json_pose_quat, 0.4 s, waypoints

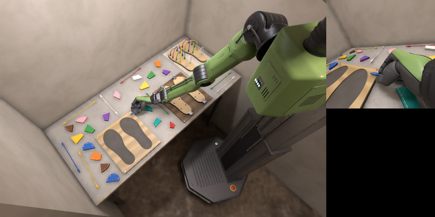R 542 -326 21, 63 38 -67, 58 -81 9, 5, tips 15 32 124, 15 61 125, 7 44 75, -10 41 66. Base. Camera 515 288 1105, -12 -48 -87, -97 22 1
{"arm": {"position": [0.542, -0.326, 0.021], "rotation": [0.085, -0.864, -0.298, -0.396], "gripper": 0.005, "thumb": [0.015, 0.032, 0.124], "index": [0.015, 0.061, 0.125], "middle": [0.007, 0.044, 0.075], "ring": [-0.010, 0.041, 0.066]}, "base": [0.000, 0.000, 0.000]}

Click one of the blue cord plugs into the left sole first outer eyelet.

{"arm": {"position": [0.544, -0.321, 0.020], "gripper": 0.001, "thumb": [0.015, 0.035, 0.124], "index": [0.015, 0.058, 0.125]}}
